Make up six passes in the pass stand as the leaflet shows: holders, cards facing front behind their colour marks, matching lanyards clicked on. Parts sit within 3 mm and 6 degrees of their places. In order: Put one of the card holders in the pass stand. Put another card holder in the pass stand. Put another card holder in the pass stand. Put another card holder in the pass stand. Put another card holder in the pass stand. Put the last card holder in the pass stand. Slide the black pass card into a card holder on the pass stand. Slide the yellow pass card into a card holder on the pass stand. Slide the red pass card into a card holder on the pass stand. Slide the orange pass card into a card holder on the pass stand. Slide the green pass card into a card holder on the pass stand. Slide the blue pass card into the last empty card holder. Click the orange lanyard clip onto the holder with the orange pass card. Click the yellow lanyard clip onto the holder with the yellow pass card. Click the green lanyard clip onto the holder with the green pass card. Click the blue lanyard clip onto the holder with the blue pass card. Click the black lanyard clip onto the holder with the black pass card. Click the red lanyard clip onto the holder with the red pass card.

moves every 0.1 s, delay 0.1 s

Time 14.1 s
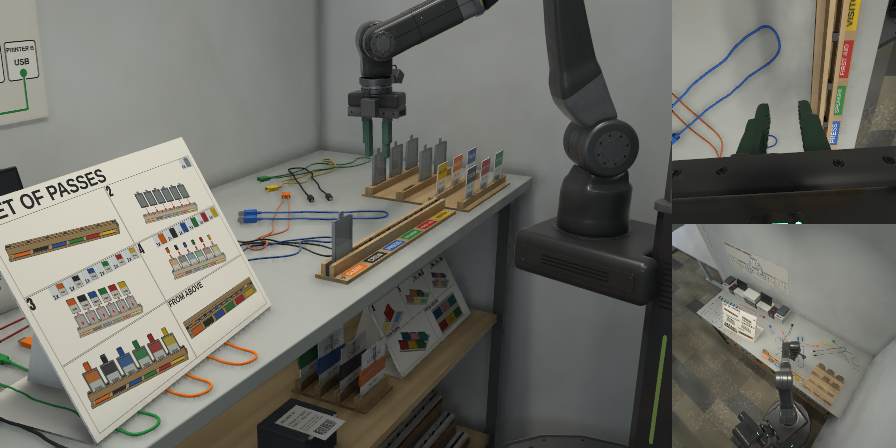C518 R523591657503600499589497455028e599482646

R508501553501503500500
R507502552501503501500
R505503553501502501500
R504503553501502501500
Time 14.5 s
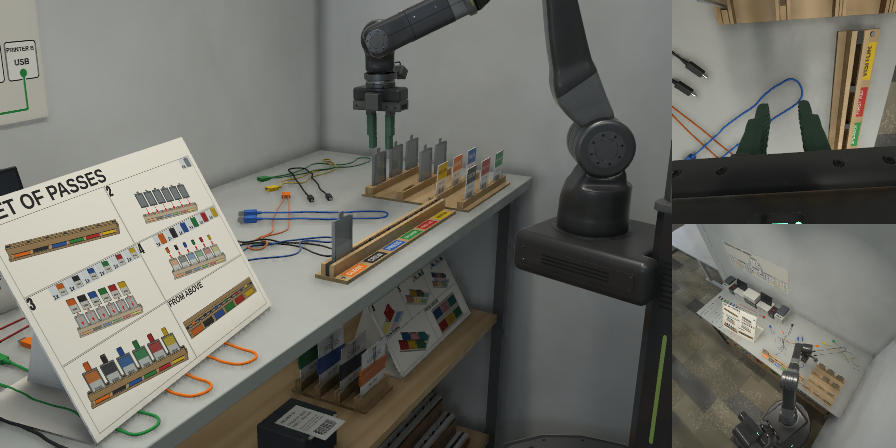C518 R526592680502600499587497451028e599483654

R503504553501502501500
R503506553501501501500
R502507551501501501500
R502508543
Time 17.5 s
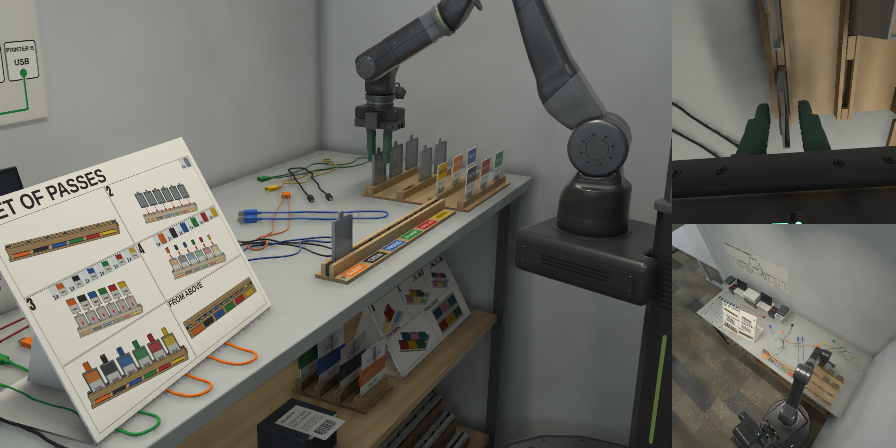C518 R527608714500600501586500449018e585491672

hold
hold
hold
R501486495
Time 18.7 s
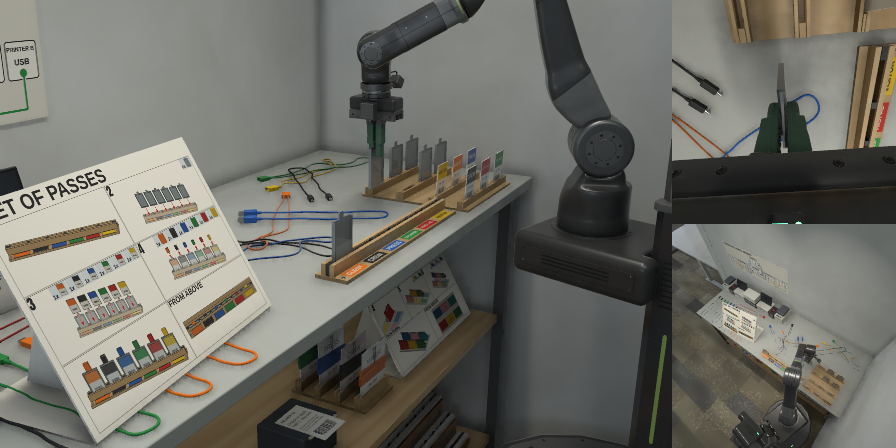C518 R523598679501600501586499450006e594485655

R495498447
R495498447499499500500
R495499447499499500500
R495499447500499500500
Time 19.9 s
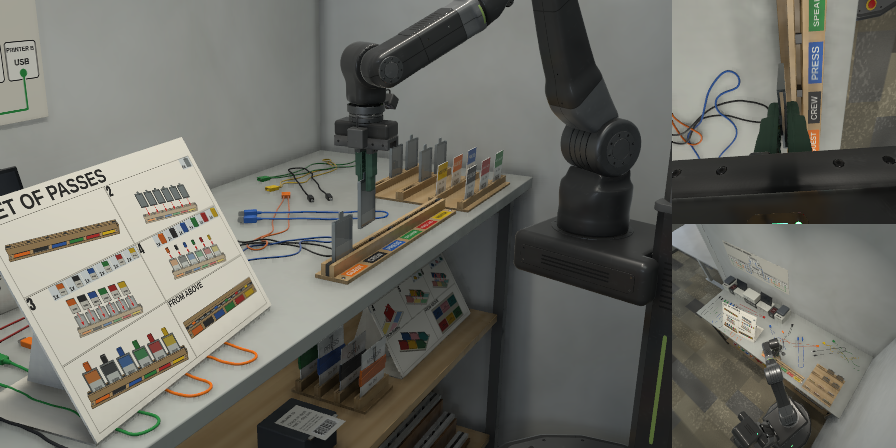C518 R515598608500600501587500450006e590489627

R497503466
R498502481499501500500
hold
hold
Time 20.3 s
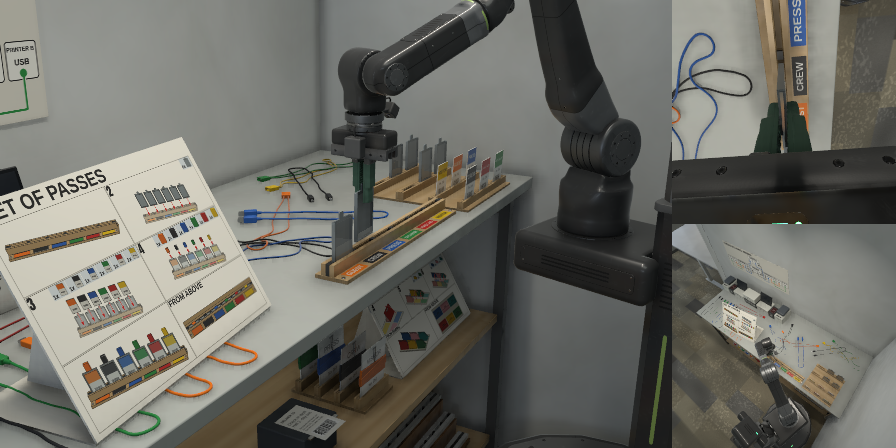C518 R514599598500600500586500449006e589491623

hold
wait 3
R501500502
hold
hold
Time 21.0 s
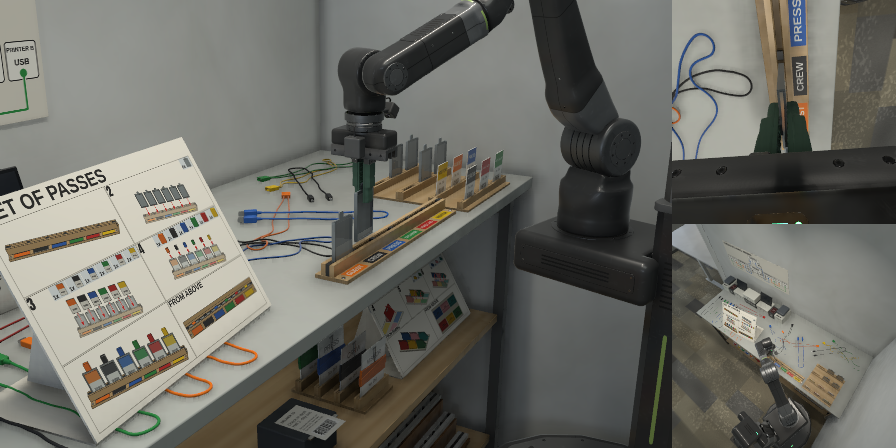C518 R514599599500600500586500449006e589491623

R500499501
hold
R500501501
R500505500
R500509500499500500500
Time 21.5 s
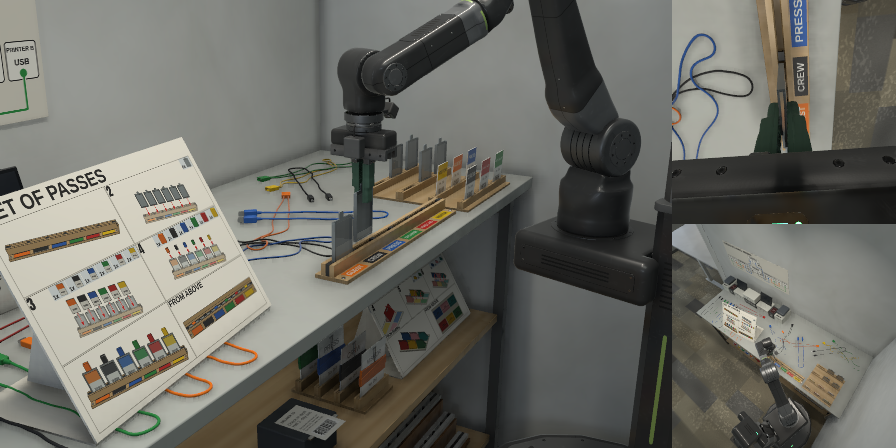C518 R514600599500600500586500449006e588491623

R500512500
R501513501
R501512501
R500509501
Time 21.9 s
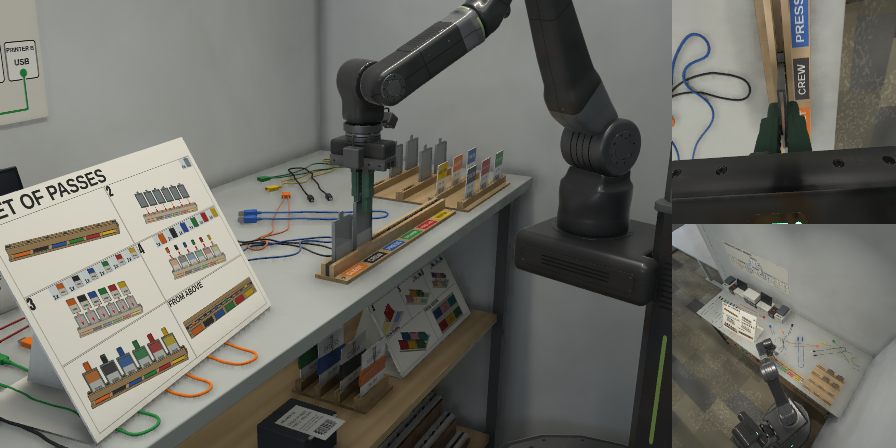C518 R514605599500600499586499449006e586493621

R501506501
R501503501
hold
hold
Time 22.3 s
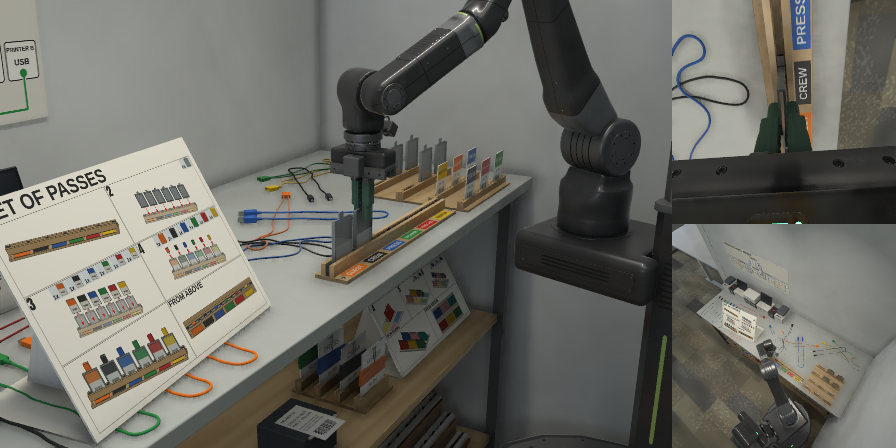C518 R514608599500600499586500449006e585493621

R500500500500500500522
hold
hold
R501500501
hold
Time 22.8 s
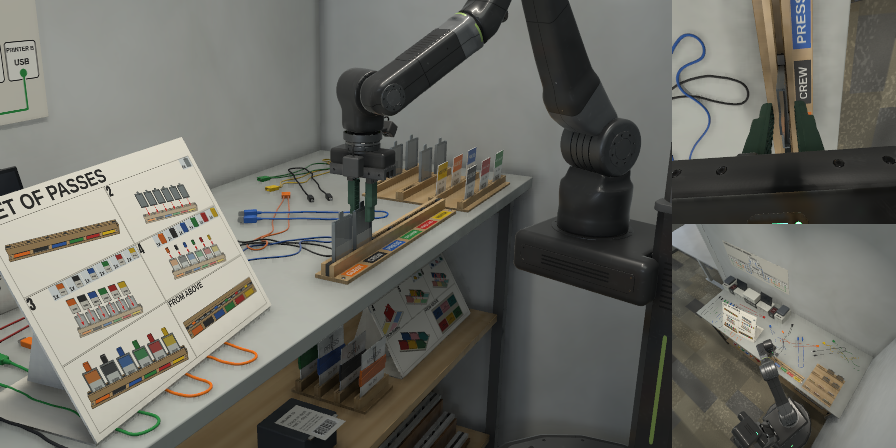C518 R514608599500600499586499449028e585494621

hold
hold
hold
R501484501
R502470504
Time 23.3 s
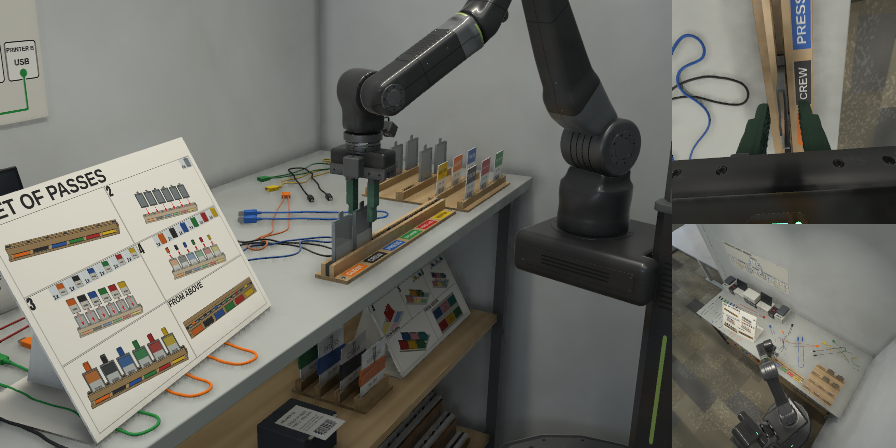C518 R514606599500600499586499449028e586493622

R507470520500498501500
R513478536500496501500
R516484545500496500500
R517489548500496500500
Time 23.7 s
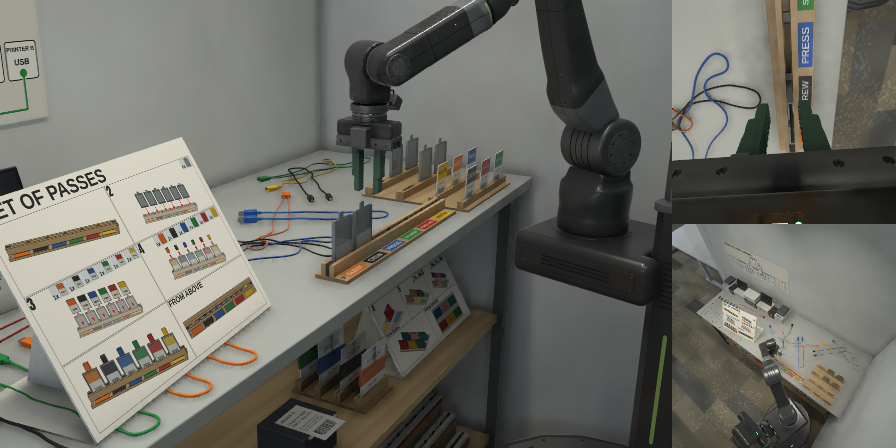C518 R518595612499600499588500453028e595486631

R518493549500497499500
R518495550501498499500
R518497550501498499500
R518498549
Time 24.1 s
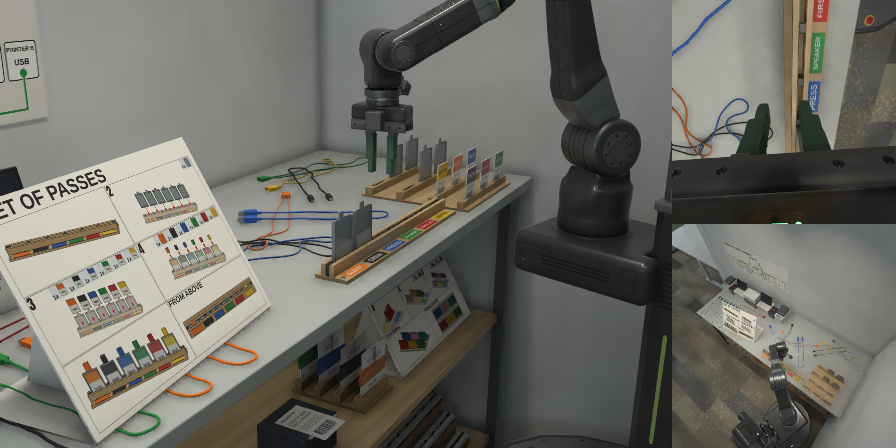C518 R524593631500600499590500456028e600483638

R518498549501499499500
R518499550
R518500550
R518500550501501500500
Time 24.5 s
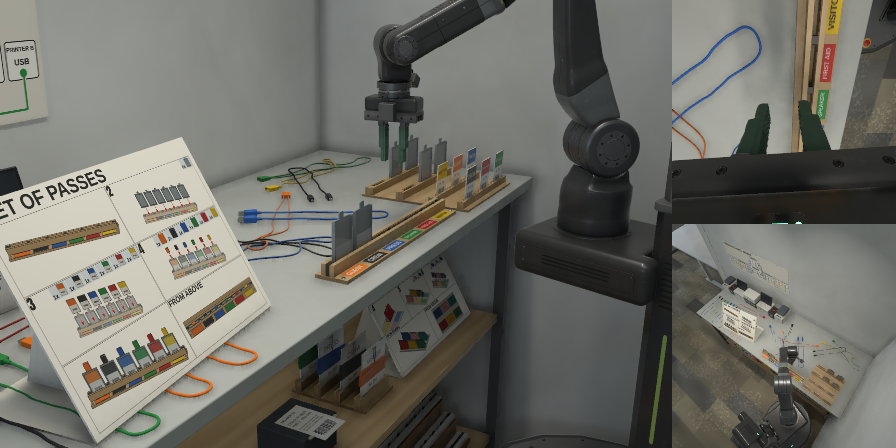C518 R532593653501600499591499458028e606480646

R518500550501502500500
R518501549500502499500
R518502549500502499500
R517502550501502500500
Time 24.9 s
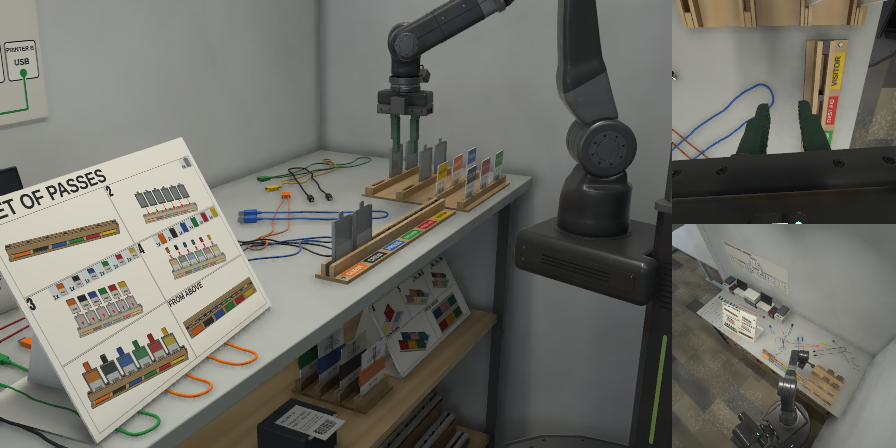C518 R539593674501600499589498455028e609479652

R517502550501503500500
R518502549501503500500
R517503549501502501500
R517503550501502501500
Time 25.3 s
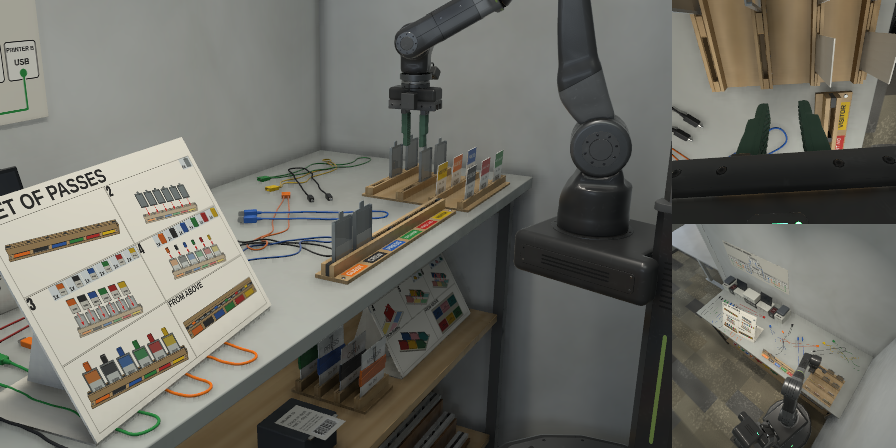C518 R548594699500600499588499452028e609480660

R517504550501502500500
R517505548501502500500
R514505541
R511504532501501500500
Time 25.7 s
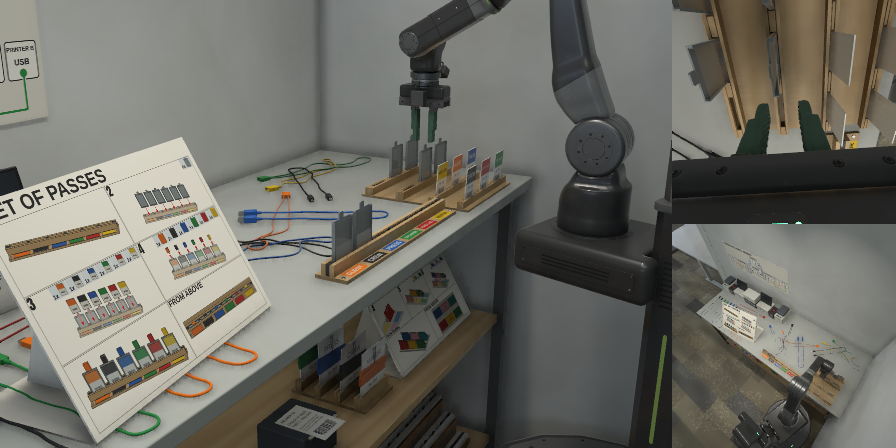C518 R554597719500600499586500450028e607481669

R506502518
hold
hold
hold
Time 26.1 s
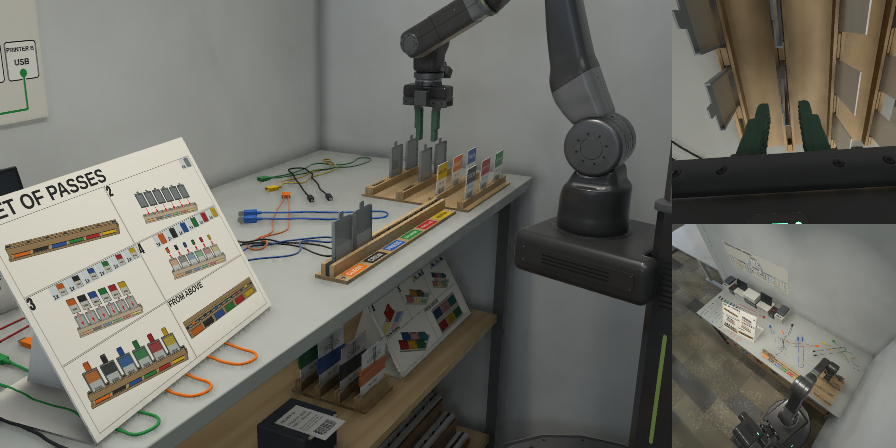C518 R556597724500600500586500449028e606482671

hold
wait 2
R501499498
hold
hold
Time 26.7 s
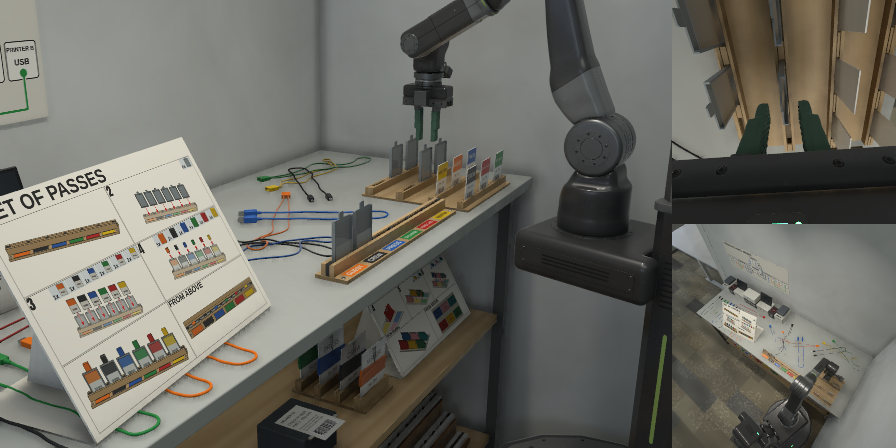C518 R556597724500600500586500449028e606482670

R500500500
hold
R501506500
R501516499
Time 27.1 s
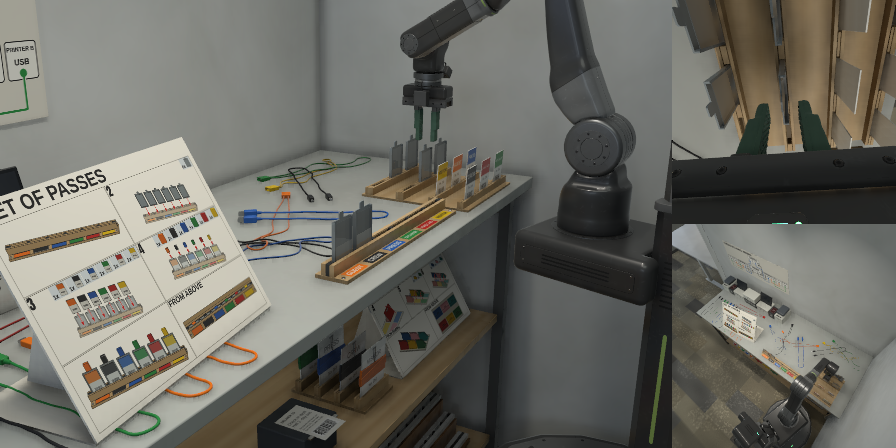C518 R556598724500600500586500449028e606482671

R500523499
R499524499
R500519499501500501500
hold
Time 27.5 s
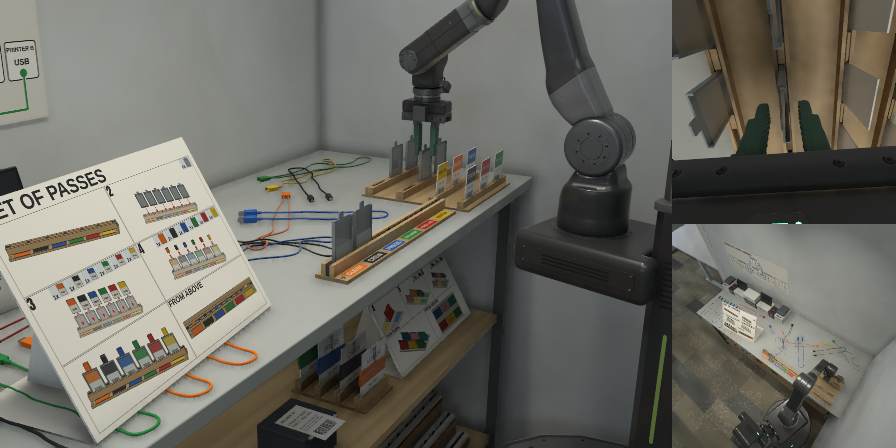C518 R555608724500600500586500449028e600485674

hold
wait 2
R501500500500500500472
hold
hold
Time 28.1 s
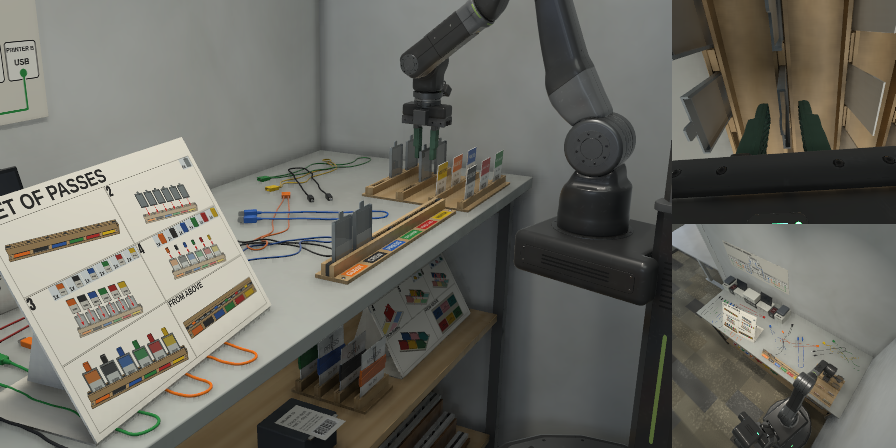C518 R555608724499600501586501449028e600485674

hold
hold
hold
hold
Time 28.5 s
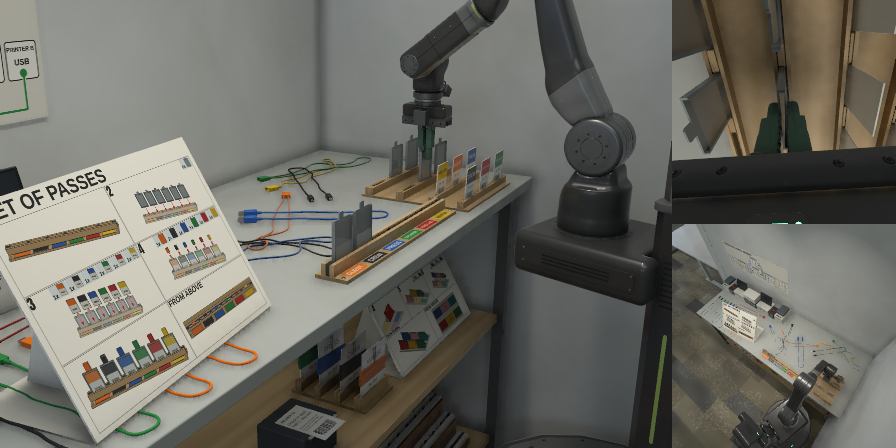C518 R556608724500600501586501449006e600485674

hold
R499486496
R497474490
R492476474
R488484458
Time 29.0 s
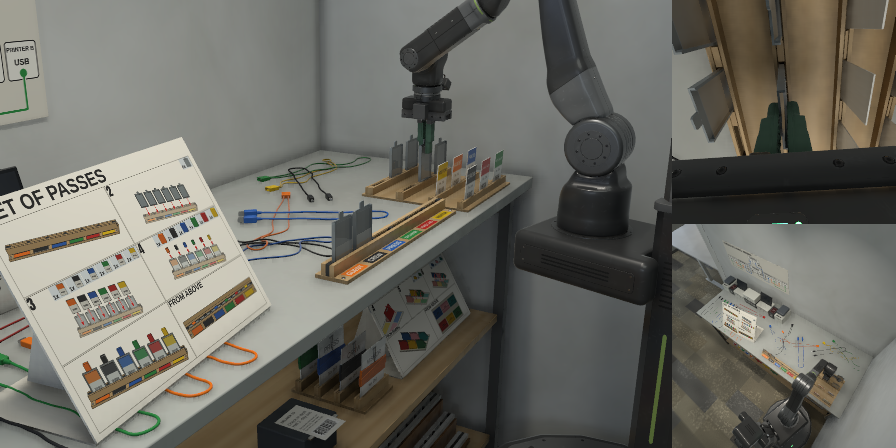C518 R554602721500600501586501449006e605482669

R486491450
R486494449499499500500
R485496450
R485497450499499500500
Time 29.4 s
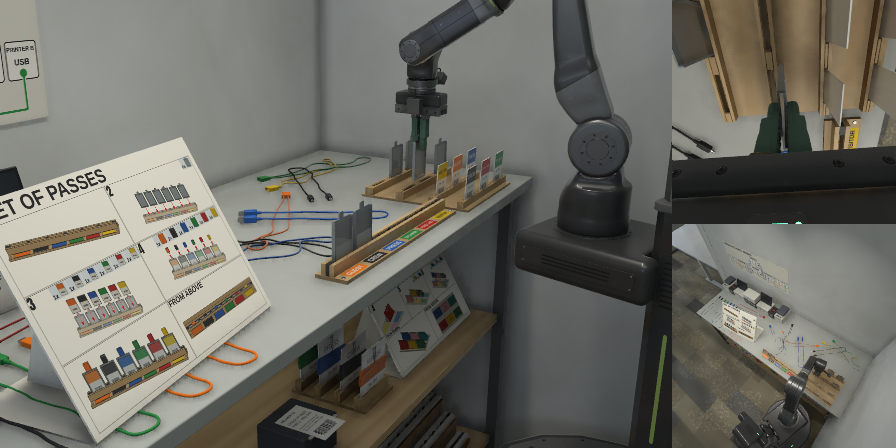C518 R548598699500600501587501450006e608480659

R486498449499498499500
R486498449
R486499450500498500500
R486499450500498500500
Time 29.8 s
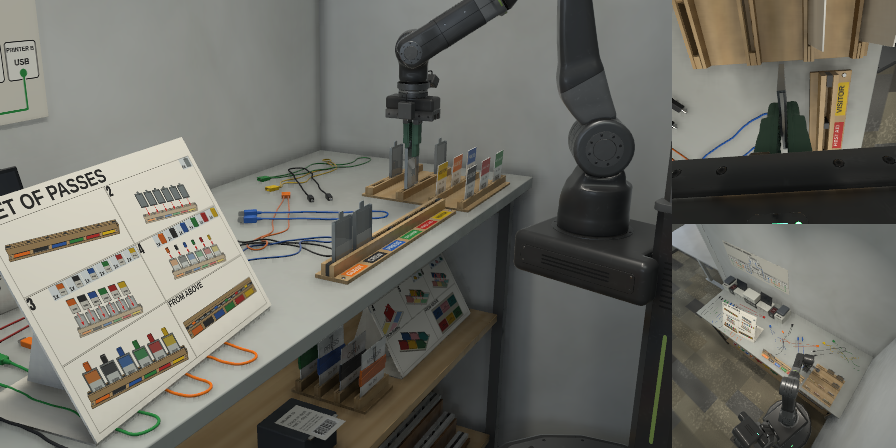C518 R542597677501600501588500452006e609479652

R485500450
R485500450
R485500450
R485501450
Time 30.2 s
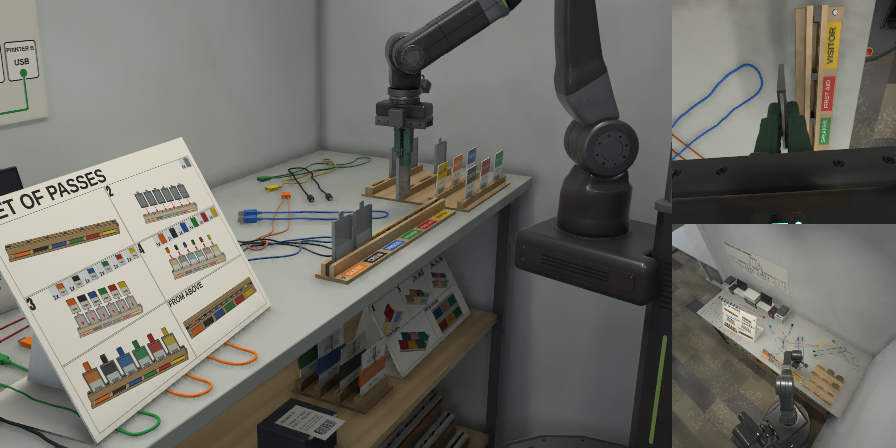C518 R535597655501600501588500453006e606480646

R485501450
R485502450499501501500
R485502450499502501500
R485503451499502501500
